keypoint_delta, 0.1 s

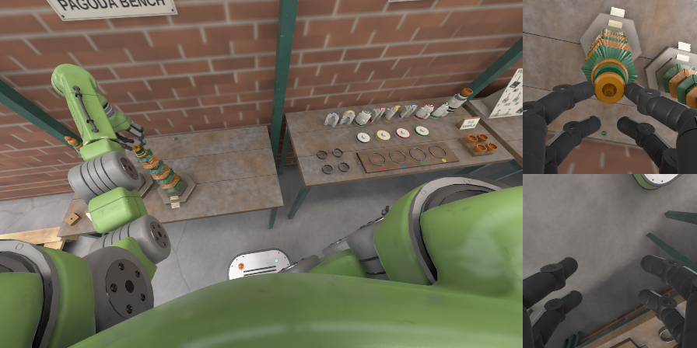R 477 627 143, 0 100 0, -89 0 46, 57, tips 18 -37 146, 18 36 147, -18 36 146, -18 -36 147. L -500 544 442, 1 100 1, -95 1 -31, 25, tips 18 20 147, 18 -21 147, -18 -16 145, -18 15 145. Base. Camera 946, 0 87 49, 100 0 0

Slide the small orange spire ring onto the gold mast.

R500500500504500498496500502i500500500m500501500r500499500 L500511500516500505486500495t500491497i498514496m500507498r500493498
